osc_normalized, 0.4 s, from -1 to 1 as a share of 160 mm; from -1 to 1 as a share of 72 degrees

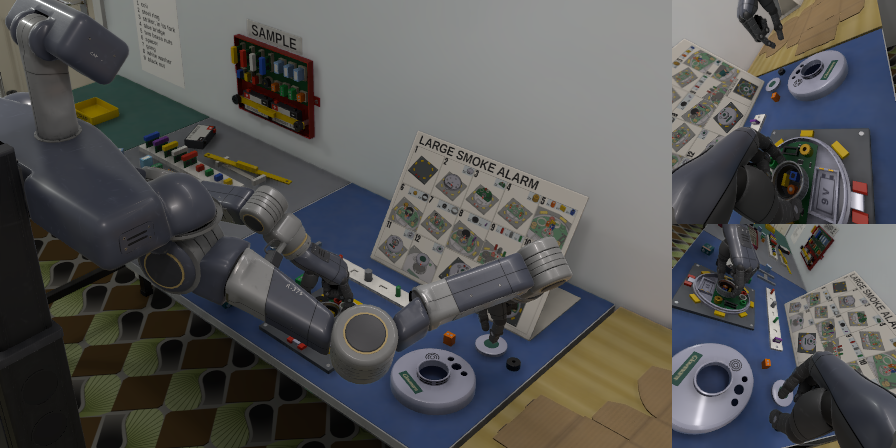R 496 -493 112, 0 0 -100, 50 86 0, 7, tips 15 31 125, 16 62 125, 6 44 74, -10 40 66, -21 39 60. L 410 -190 45, -1 0 -100, -63 77 0, 29, tips 14 -17 124, 15 -77 125, 6 -44 66, -10 -41 59, -22 -41 54. Base. Camera -545 -1124 1070, 61 59 -53, 69 -73 -1

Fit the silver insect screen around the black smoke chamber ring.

[0.001, 0.003, 0.000, 0.000, 0.000, 0.000, 0.87, 0.000, 0.000, 0.000, 0.000, 0.000, 0.000, 0.000, 0.000, 0.000, 0.000, 0.000, 0.000, 0.000, 0.000, 0.000, 0.001, 0.001, -0.034, 0.000, 0.000, 0.000, 0.71, 0.007, 0.002, 0.001, 0.000, 0.000, 0.000, 0.000, 0.000, 0.000, 0.000, 0.000, 0.000, 0.000, 0.000, 0.000, 0.000, 0.000, 0.000]
